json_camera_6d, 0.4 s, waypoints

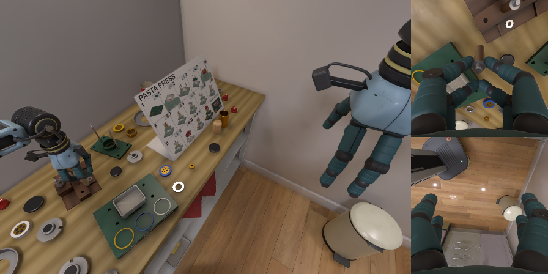R 224 23 300, 0 67 74, 43 -67 61, 112, tips 19 -66 131, 19 66 131, -19 66 131, -19 -66 131. L -396 117 587, -1 67 74, -23 -72 66, 11, tips 19 13 130, 19 -14 131, -19 -6 128, -19 5 128. Base. Head -4 48. Camera 666, 0 -67 -74
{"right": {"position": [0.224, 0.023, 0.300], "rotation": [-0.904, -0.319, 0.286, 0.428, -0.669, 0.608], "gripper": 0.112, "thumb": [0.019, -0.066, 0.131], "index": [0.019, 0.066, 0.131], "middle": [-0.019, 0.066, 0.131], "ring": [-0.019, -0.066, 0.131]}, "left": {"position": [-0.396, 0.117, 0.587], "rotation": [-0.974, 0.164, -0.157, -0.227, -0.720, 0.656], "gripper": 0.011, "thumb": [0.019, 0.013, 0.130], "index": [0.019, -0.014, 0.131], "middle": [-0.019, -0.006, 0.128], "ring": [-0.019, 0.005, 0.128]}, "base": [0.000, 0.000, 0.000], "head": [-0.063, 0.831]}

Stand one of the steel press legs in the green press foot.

{"right": {"position": [0.225, 0.023, 0.300], "rotation": [-0.904, -0.319, 0.286, 0.428, -0.668, 0.609], "gripper": 0.112, "thumb": [0.019, -0.066, 0.131], "index": [0.019, 0.066, 0.131], "middle": [-0.019, 0.066, 0.131], "ring": [-0.019, -0.066, 0.131]}, "left": {"position": [-0.218, 0.123, 0.581], "rotation": [-0.972, 0.174, -0.160, -0.236, -0.703, 0.671], "gripper": 0.000, "thumb": [0.019, -0.001, 0.124], "index": [0.019, 0.008, 0.120], "middle": [-0.019, 0.008, 0.121], "ring": [-0.019, -0.009, 0.121]}, "base": [0.000, 0.000, 0.000], "head": [-0.063, 0.831]}
